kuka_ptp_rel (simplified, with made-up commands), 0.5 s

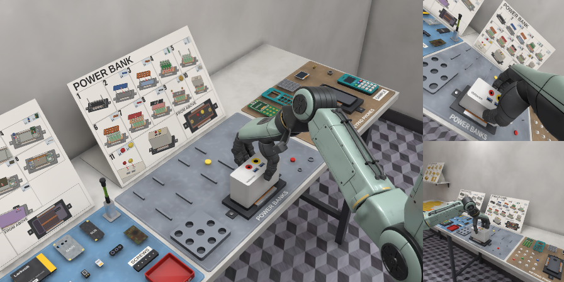R joints 18 -4 110 18 -74 -29, 530 -66 915, 0 0 -100, 98 19 0, 52, tips 20 19 148, 27 90 150, 5 90 149, -16 90 145. Torso joints 780. Base. Camera -53 497 1665, 62 -46 -64, -62 -79 -3

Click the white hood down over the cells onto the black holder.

PTP_REL {A1 0.01, A2 0.12, A3 0.15, A4 -0.02, A5 -0.28, A6 0.08}
GRIP(57.9)
SET_thumb({thumb_x -2.0, thumb_y -34.6, thumb_z 6.4})
SET_index({index_x 0.1, index_y 20.7, index_z 3.6})
SET_middle({middle_x -0.4, middle_y 13.6, middle_z 2.2})
SET_ring({ring_x -0.1, ring_y 10.0, ring_z 1.0})
